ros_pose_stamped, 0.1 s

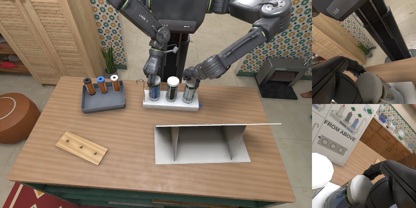R 426 -95 165, -1 0 -100, 96 -29 -1, 55, tips 15 5 105, 21 73 106, 6 73 105, -9 36 47, -18 35 43. L 424 79 166, 0 1 -100, 82 57 0, 57, tips 12 -3 104, 20 -72 105, 5 -73 105, -9 -36 47, -18 -35 43. Base. Camera 1013 -54 775, -59 -3 -80, -7 100 2
right_pose: {position: {x: 0.4256, y: -0.0950, z: 0.1653}, orientation: {x: -0.804, y: -0.595, z: 0.004, w: 0.001}}
right_gripper: {position: 0.0555}
right_thumb: {thumb_x: 0.0152, thumb_y: 0.0051, thumb_z: 0.1046}
right_index: {index_x: 0.0207, index_y: 0.0730, index_z: 0.1056}
right_middle: {middle_x: 0.0060, middle_y: 0.0734, middle_z: 0.1054}
right_ring: {ring_x: -0.0086, ring_y: 0.0358, ring_z: 0.0468}
right_little: {little_x: -0.0182, little_y: 0.0352, little_z: 0.0426}
left_pose: {position: {x: 0.4238, y: 0.0791, z: 0.1661}, orientation: {x: -0.464, y: -0.886, z: -0.002, w: 0.002}}
left_gripper: {position: 0.0570}
left_thumb: {thumb_x: 0.0119, thumb_y: -0.0034, thumb_z: 0.1043}
left_index: {index_x: 0.0202, index_y: -0.0725, index_z: 0.1055}
left_middle: {middle_x: 0.0053, middle_y: -0.0734, middle_z: 0.1052}
left_ring: {ring_x: -0.0086, ring_y: -0.0363, ring_z: 0.0473}
left_little: {little_x: -0.0182, little_y: -0.0347, little_z: 0.0432}
base: {forward: 0.0000, left: 0.0000, turn_left: 0.000}

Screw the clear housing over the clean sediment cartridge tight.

right_pose: {position: {x: 0.4250, y: -0.0935, z: 0.1659}, orientation: {x: -0.597, y: -0.803, z: 0.004, w: 0.002}}
right_gripper: {position: 0.0659}
right_thumb: {thumb_x: 0.0132, thumb_y: -0.0004, thumb_z: 0.1041}
right_index: {index_x: 0.0207, index_y: 0.0773, index_z: 0.1056}
right_middle: {middle_x: 0.0058, middle_y: 0.0777, middle_z: 0.1054}
right_ring: {ring_x: -0.0086, ring_y: 0.0353, ring_z: 0.0498}
right_little: {little_x: -0.0182, little_y: 0.0342, little_z: 0.0456}
left_pose: {position: {x: 0.4231, y: 0.0806, z: 0.1662}, orientation: {x: -0.189, y: -0.982, z: -0.001, w: 0.004}}
left_gripper: {position: 0.0650}
left_thumb: {thumb_x: 0.0130, thumb_y: 0.0007, thumb_z: 0.1043}
left_index: {index_x: 0.0205, index_y: -0.0762, index_z: 0.1054}
left_middle: {middle_x: 0.0054, middle_y: -0.0767, middle_z: 0.1052}
left_ring: {ring_x: -0.0086, ring_y: -0.0349, ring_z: 0.0493}
left_little: {little_x: -0.0182, little_y: -0.0337, little_z: 0.0457}
